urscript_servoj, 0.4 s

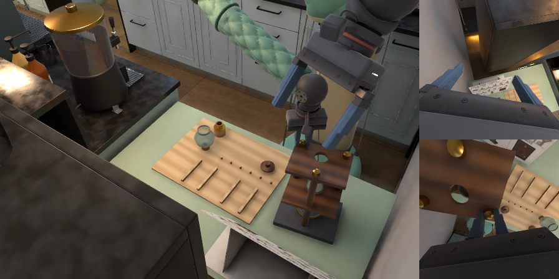R joints 91 10 -106 88 -89 74 -140, 765 166 322, 0 0 -100, 61 -79 0, 21. L joints 124 -12 134 51 71 62 123, 1131 298 773, 56 -20 -81, -40 -91 -6, 110. Torso joints 901. Camera 1534 449 1164, -53 -46 -72, -60 80 -7
servoj([1.5946, 0.1664, -1.8491, 1.5284, -1.5463, 1.2956, -2.4374]) # right
rq_move(207) # right
servoj([2.1586, -0.2137, 2.3351, 0.8872, 1.2358, 1.0869, 2.1504]) # left
rq_move(0) # left
set_torso([0.901])

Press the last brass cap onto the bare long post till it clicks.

rq_move(162) # right
servoj([2.1596, -0.2139, 2.3352, 0.8882, 1.2361, 1.0870, 2.1499]) # left
